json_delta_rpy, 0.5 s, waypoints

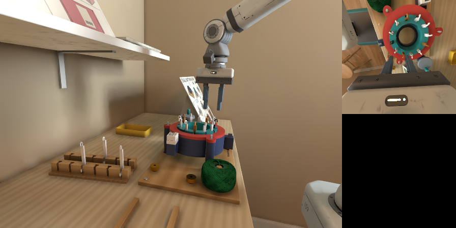R 451 -118 959, 0 1 -100, 100 0 0, 33. Base. Camera 362 482 1060, 36 -91 -22, -93 -37 3

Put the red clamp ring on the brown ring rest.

{"arm": {"position": {"x": -1.8, "y": -47.7, "z": -15.4}, "rotation": {"roll": -0.6, "pitch": -0.3, "yaw": -15.8}}}
